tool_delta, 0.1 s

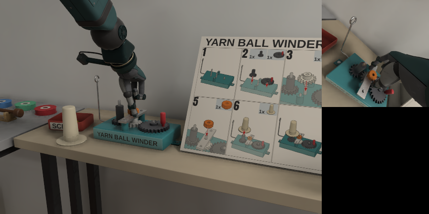R -77 242 841, 0 100 0, 44 -1 90, 13, tips 0 27 125, 32 65 125, 6 44 68. Base. Camera 1062, 0 27 96, 100 2 0

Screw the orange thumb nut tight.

R500500500500500500487t503510500i498490498m500500502 B500500500
